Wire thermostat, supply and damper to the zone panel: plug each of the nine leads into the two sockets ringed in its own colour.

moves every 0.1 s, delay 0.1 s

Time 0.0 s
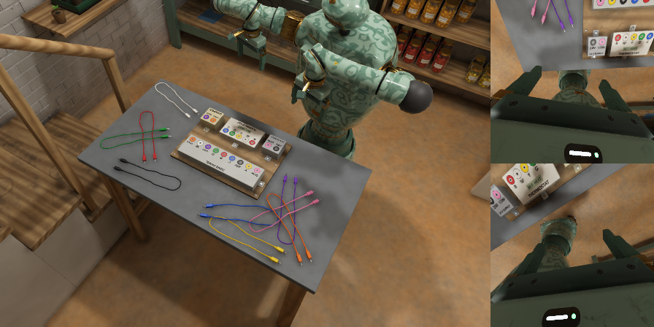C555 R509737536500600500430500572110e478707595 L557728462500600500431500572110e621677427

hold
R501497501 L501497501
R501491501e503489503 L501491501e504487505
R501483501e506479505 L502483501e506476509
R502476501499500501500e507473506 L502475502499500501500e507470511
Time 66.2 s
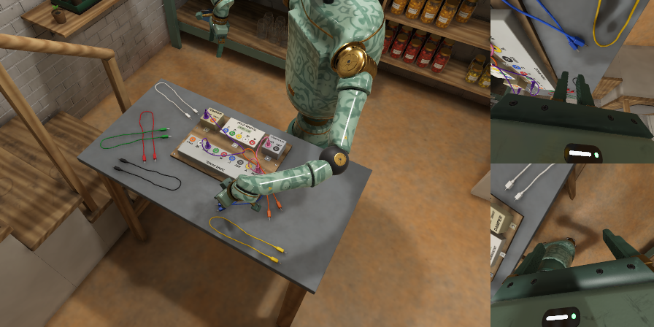C555 R469754580480598494467500594110e504695652 L482779407459582540431500428017e572731412

L500514501
hold
hold
hold
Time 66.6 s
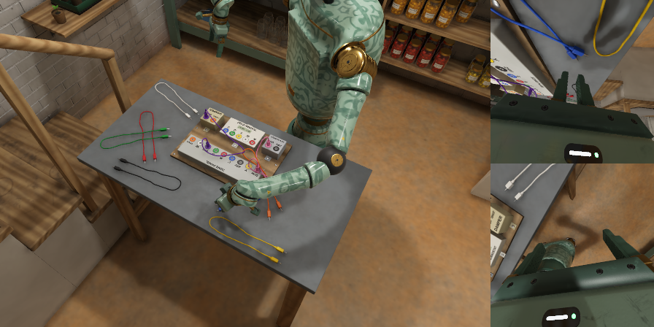C555 R469754580480598494467500594110e504695652 L482782407459582539431500428017e572732413

L500488500
L500474500
L500457500
L502451500e502484491
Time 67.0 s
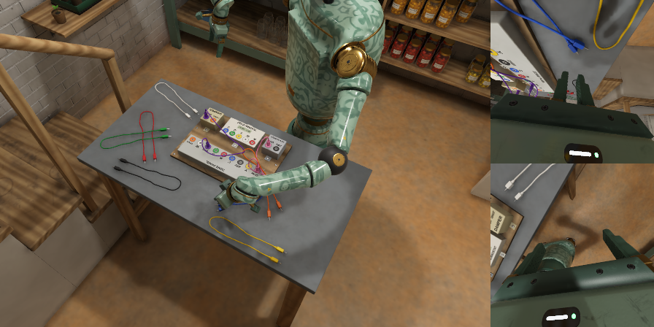C555 R469754580480598494467500594110e504695652 L482772407459582539431500428017e573728410

L503468498
L504495497
L501526498
L498545501
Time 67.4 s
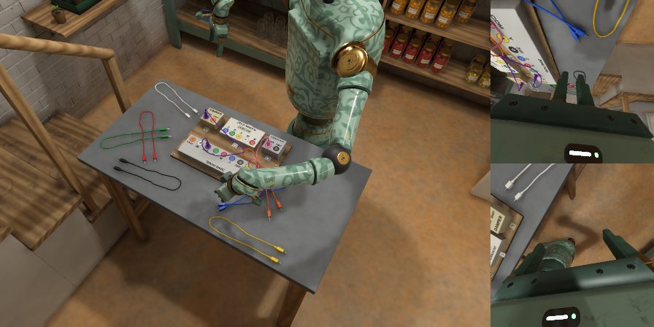C555 R469754580480598494467500594110e504695652 L483769406459582539431500428017e574727410

L497543504
L498529503
L500514501
L501505500
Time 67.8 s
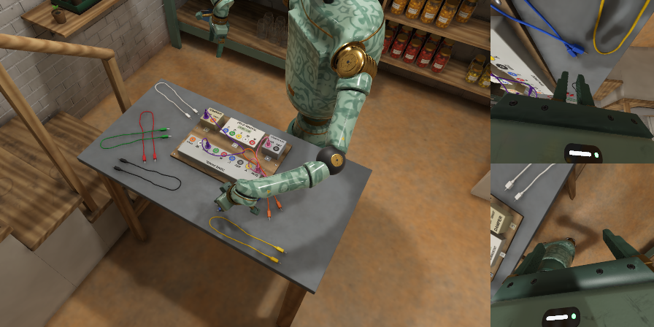C555 R469754580480598494467500594110e504695652 L482782407459582540431500428017e572732413

hold
hold
L500487501
L500473500
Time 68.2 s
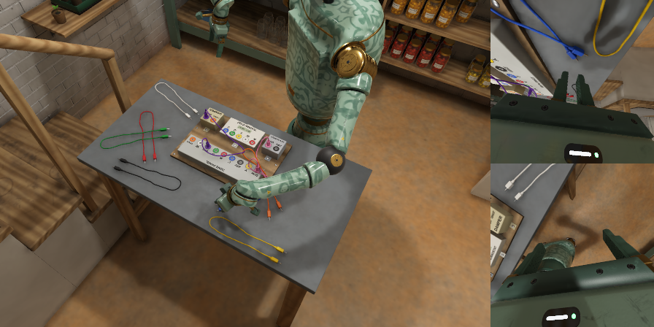C555 R469754580480598494467500594110e504695652 L482782407459582539431500428017e572733413

L501457499
L502452500
L503468498
L503495497
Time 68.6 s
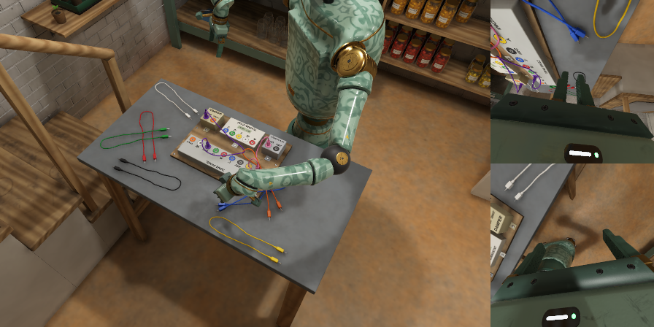C555 R469754580480598494467500594110e504695652 L483765406458582539431499428017e573727409

L501526499
L498545502
L498543503
L498529502
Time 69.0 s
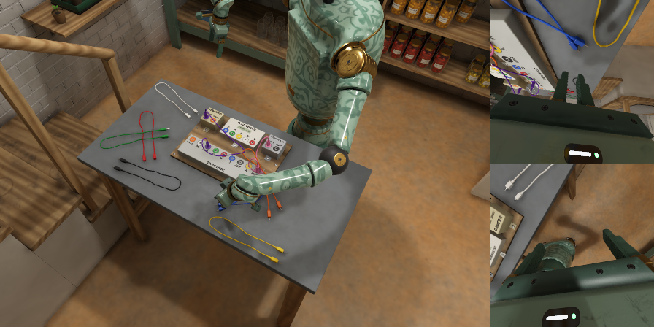C555 R469754580480598494467500594110e504695652 L482779407459582540431500428017e572731412

L499514501
hold
hold
hold
L496505501500504500483
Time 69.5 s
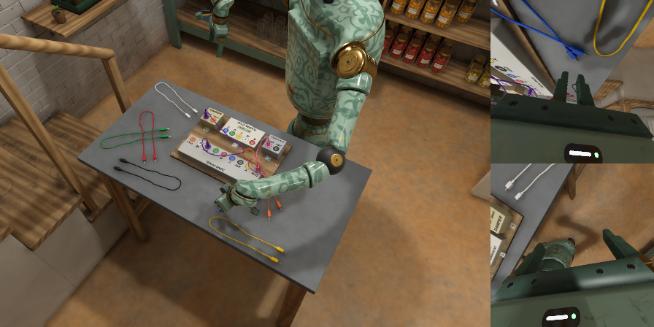C555 R469754580480598494467500594110e504695652 L482782407459582539431500428017e572732413

L492512503500508500500
L492519504500511500500
L496522503500511500500
L499520502500510500500
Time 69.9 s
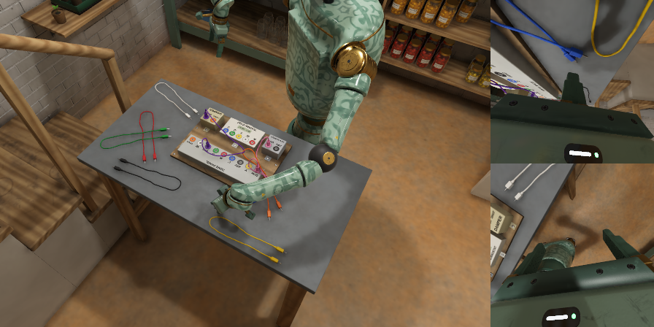C555 R469754580480598494467499594110e504695652 L480787408463582543424500435000e564733416

L500516501499507500500
L500513501499504500500
L501510500
L502507497
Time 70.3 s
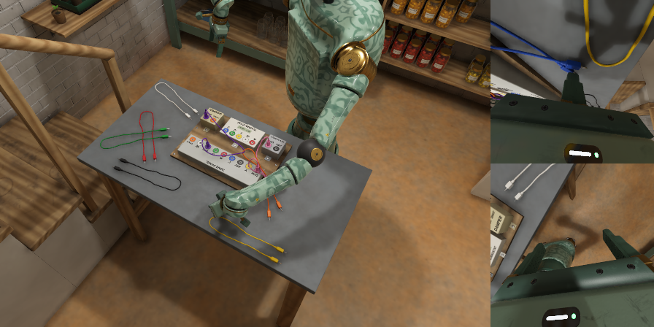C555 R469754580480598494467500594110e504695652 L479795408468582547417500444000e556733421

L503505495
L505507493
L506507492
L505503492
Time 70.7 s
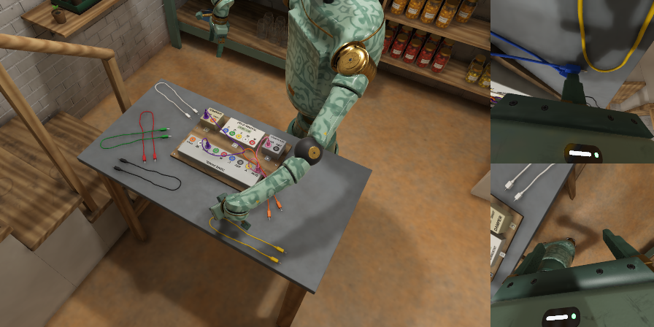C555 R469754580480598494467500594110e504695652 L480797406468582547417500444000e554732421

L505500491
L505499490
L504497490
L502492496
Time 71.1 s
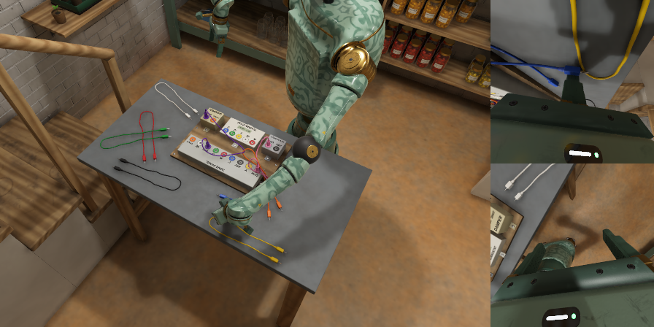C555 R469754580480598494467500594110e504695652 L483798402468582547417500444000e552729421

L500484501
L502478500
L504475496
L505475493
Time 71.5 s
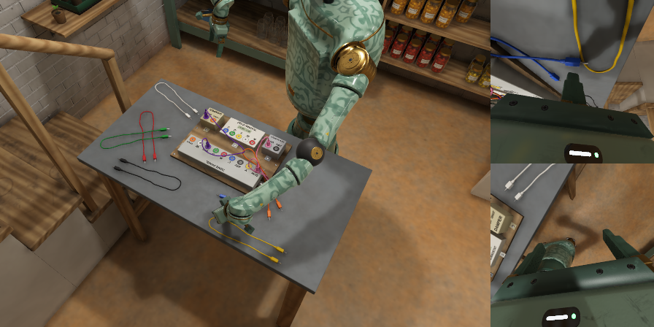C555 R469754580480598494467500594110e504695652 L483791401468582547417499444000e558730418

L505476492501500500524
L504485495
L502494499
hold
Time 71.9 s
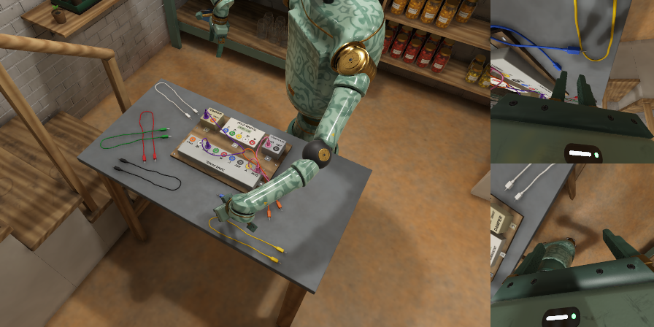C555 R469754580480598494467500594110e504695652 L485783399468582547417500444024e560728415

hold
hold
L500487500
L500473501500499500500
L502458503502497502500
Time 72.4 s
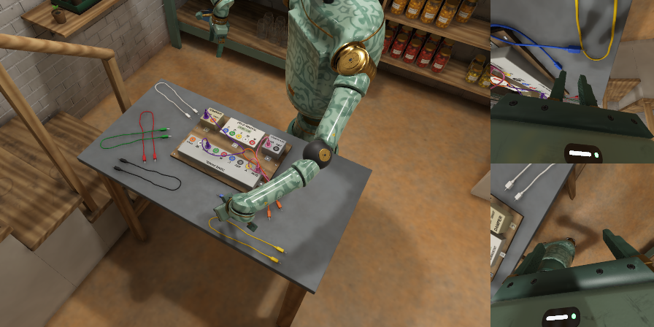C555 R469754580480598494467500594110e504695652 L485779399468582547417500444024e562727414

L505451507506494504500
L512461516511488509500
L517482526515484513503
L515512528515485513500
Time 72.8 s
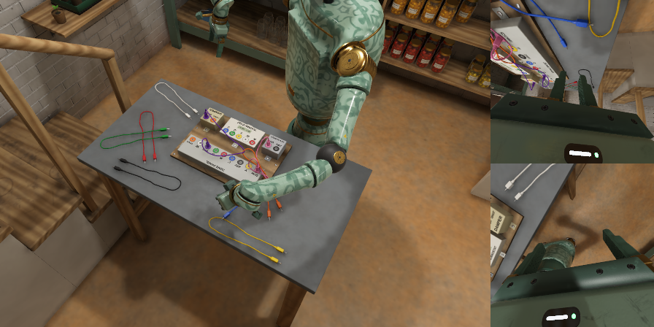C555 R469754580480598493467500594110e504695652 L487764402458576549423499436024e574726409

L509536523513488511500
L502552515508492508500
L498555508504495504500
L497544505
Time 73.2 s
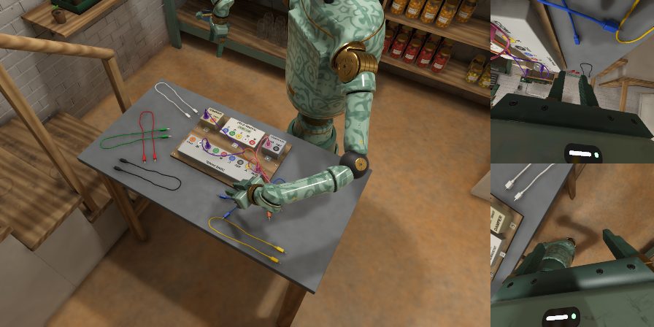C555 R469754580480598494467500594110e504695652 L490778412437559551437500423027e590741415

L498530504500500501503
L499514502
L500504500
hold
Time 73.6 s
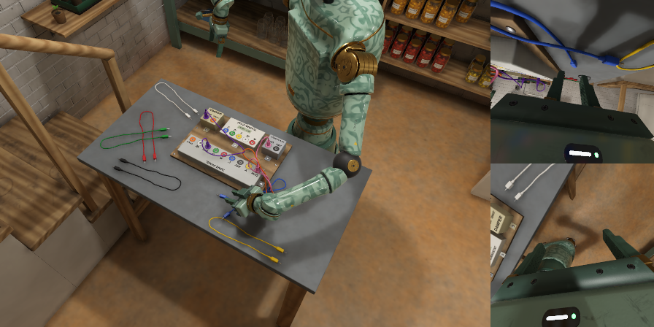C555 R469754580480598494467500594110e504695652 L490789413436557551437499422030e588744418

hold
hold
hold
L493501506
L487503511
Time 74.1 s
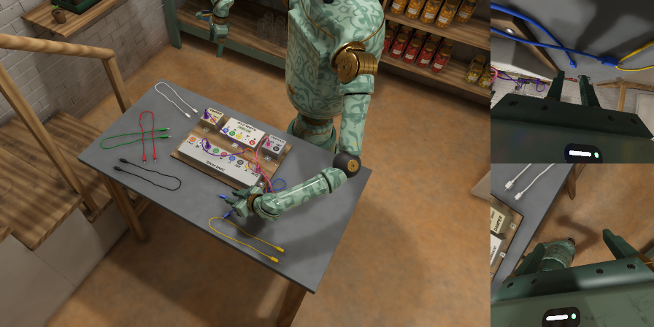C555 R469754580480598494467500594110e504695652 L489789413436558551437499422030e588744418

L484509513
L486515511
L491517507
L495514504
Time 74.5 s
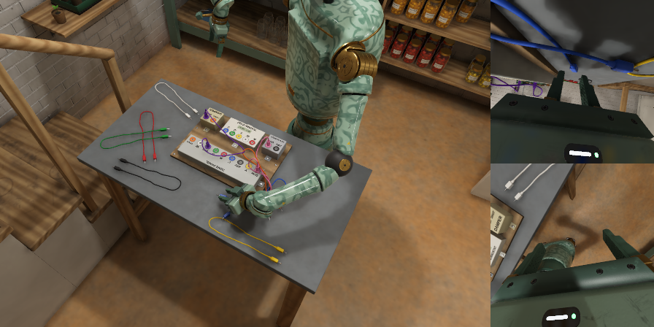C555 R469754580480598494467500594110e504695652 L483795418436557551437500422030e581747422

L499510502
L500507501500500500470
hold
hold
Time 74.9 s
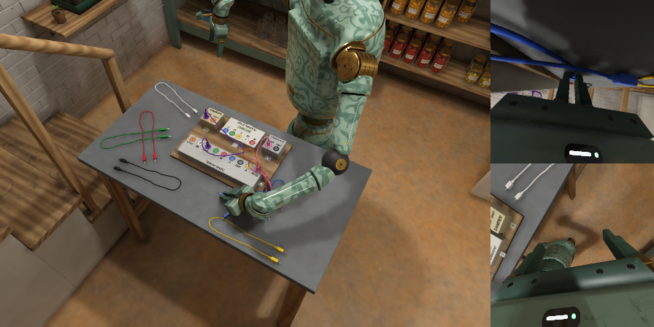C555 R470754580480598493467500594110e504695652 L483797419436557552437500422011e579748423

hold
hold
hold
L500489499
L500472500499501499500
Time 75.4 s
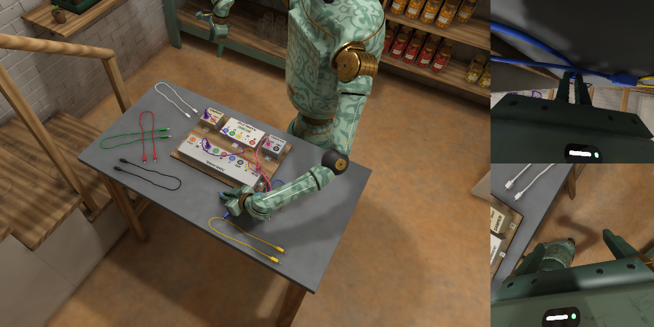C555 R470754580480598493467500594110e504695652 L482797419436557552437500422011e580748422

L500451503497505497500
L501440509494511494500e496474479
L500443518490519490500
L501454525485525487500
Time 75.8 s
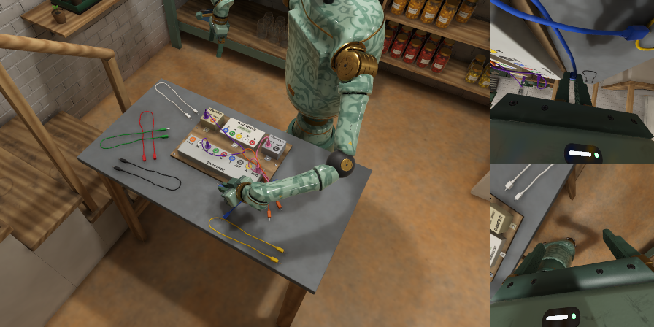C555 R470754580480598494467499594110e504695652 L482777421446565554429499430011e579738414

L501466531481527486500
L502475536480528488500
L502482541479528491500
L502487543478529493500
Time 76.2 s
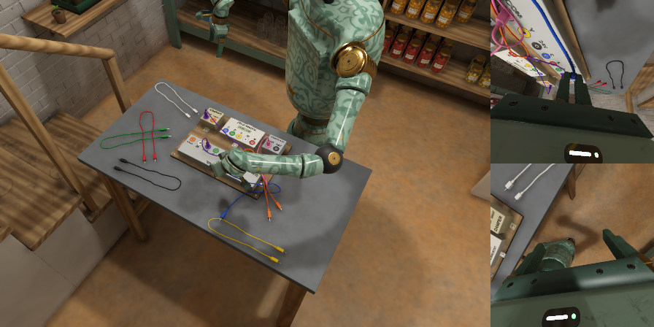C555 R469754580480598494467499594110e503695652 L483764435480585548407499462011e563727413

L502491545477529495500
L502493547477528497500
L502495547477528500500e466492522
L502497547477528503500e467495525
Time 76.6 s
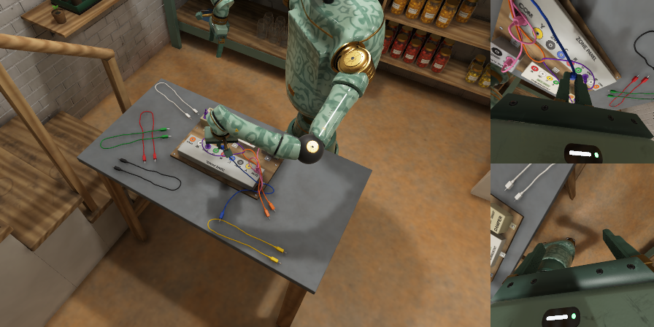C555 R469754580480598494467499594110e503695652 L483761452499597524400499498011e551722418

L501499547478528505500
L501502546479528507500e472490524
L502504544480528509500
L502506541481527512500
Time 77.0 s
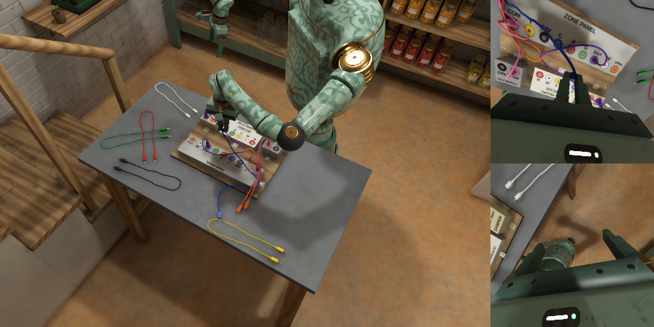C555 R469754580480598494467499594110e503695652 L483761474493599488410499544011e536719431

L502510538483527514500
L502515534484528515500
L502525528486528516500e509538518
L501532521489525516500e520545512
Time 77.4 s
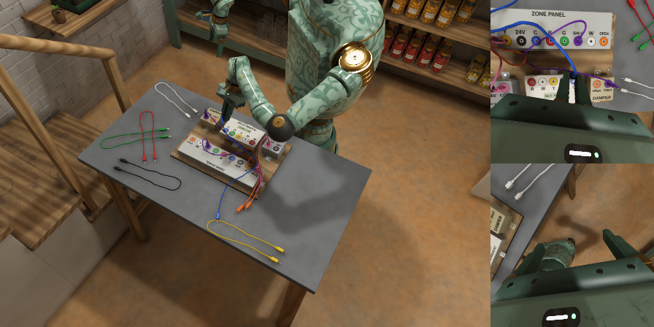C555 R469754580480598494467500594110e503695652 L483765488469591472431499573011e532724438

L501533512494515510500e519534506
L501528504498506504500
L501517500499501501500
hold
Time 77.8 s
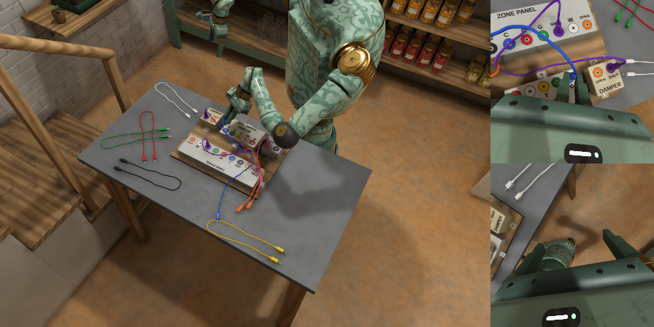C555 R469754580480598494467500594110e504695652 L484779494450582472451499587011e539738442

hold
hold
L500505499
L500509499501500500500
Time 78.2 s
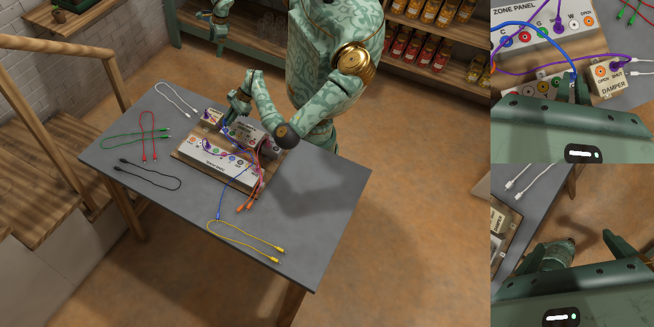C555 R469754580480598494467500594110e504695652 L484780494449582472451499587011e539738442

L500509499
L500506500
L500506500
L501507500
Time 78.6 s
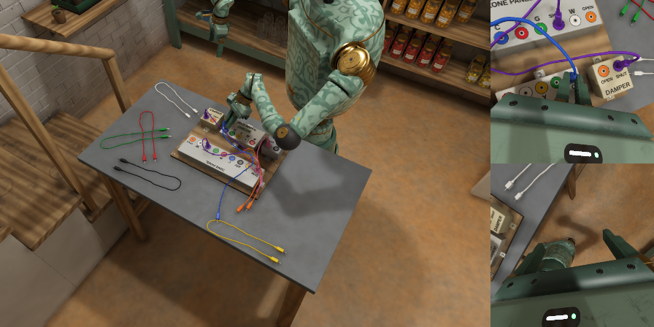C555 R469754580480598494467500594110e504695652 L484783494449582473451499587011e540739442

L501513500
L501519500500500500500
L501516500
L501511500
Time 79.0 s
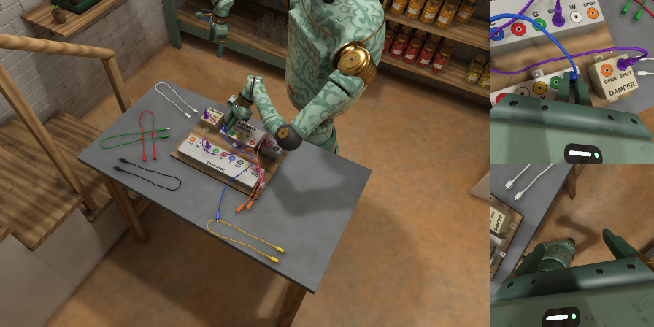C555 R470753580480598493467500594110e504695652 L483786494447580471450498587011e541740443

L501506500
L501501500
L501499500
Le498496499
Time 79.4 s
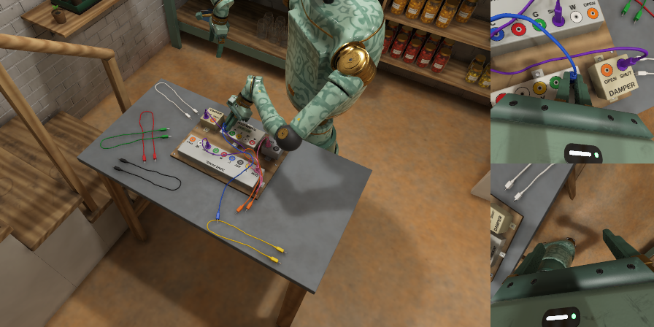C555 R469754580480598494467500594110e503695652 L483786493448581472451499587011e541741443

hold
hold
L501499500500500499510
L501499500500500499509
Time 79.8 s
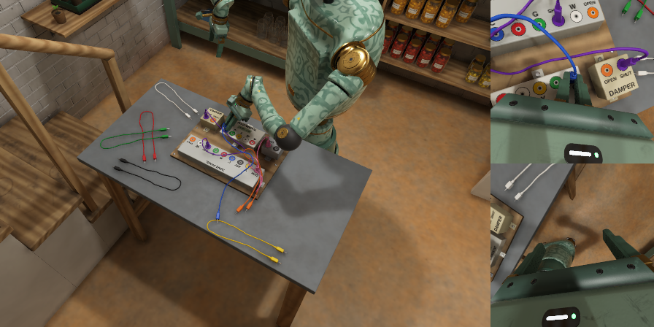C555 R469754580480598494467500594110e504695652 L484786494449581472451499587021e541740442

hold
hold
L501498501
L505487503
L510474504501501499500
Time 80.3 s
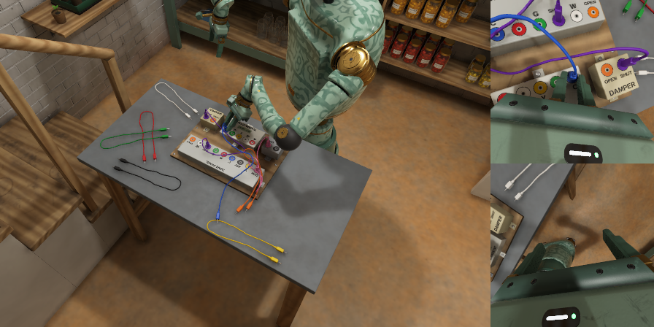C555 R469754580480598494467500594110e504695652 L484786494449582472451499587020e541740442

L514462501503508494500
L515457494505517488500
L511463484505524483500
L506473475504527480500
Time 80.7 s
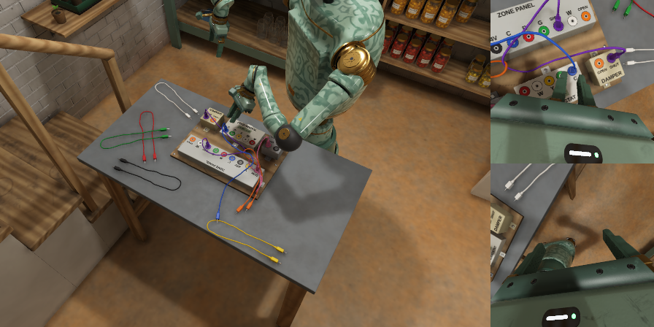C555 R469754580480598493467500594110e504695652 L489772494453587482462499592020e541735437

L501482467503528479500
L498487462502528479503
L496490458499528479500
L495492455497528479500
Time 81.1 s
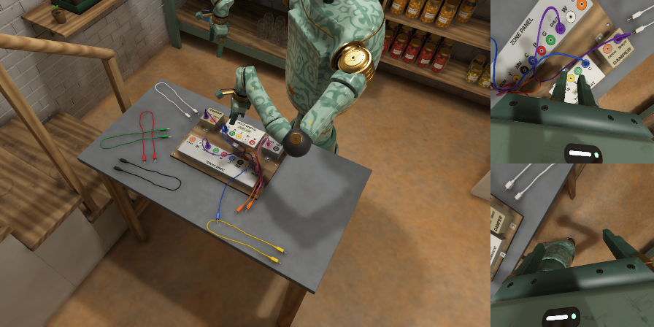C555 R469754580480598493467500594110e504695652 L490763479481598502506500600023e545722422

L494495453494528480500
L494497452492528480500e489484503
L494498451490528481500
L493500450488528483500
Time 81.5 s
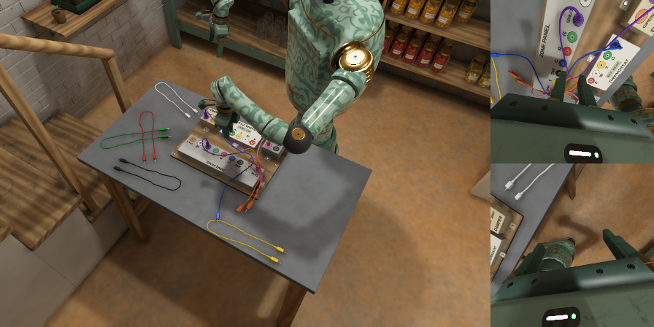C555 R469754580480598494467499594110e504695652 L488761459511599495546499589023e542715423

L493501450486529484500e487480507
L493503450485529485500e487479507
L492504450483528487500e491484506
L492507452481529489500e495496505
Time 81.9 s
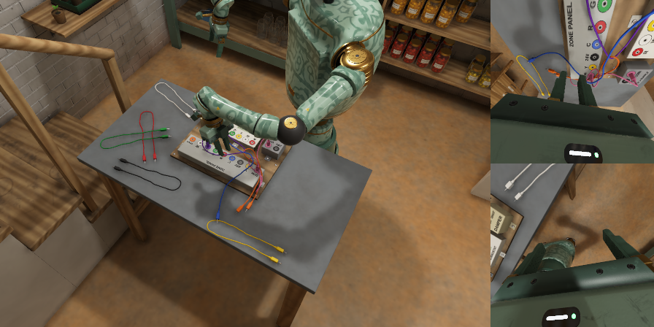C555 R469754580480598494467499594110e504695652 L485762437526592470578499562023e536707425

L493509454480529492500
L493513457479529493500
L494518461479529495500
L494525465479529497500
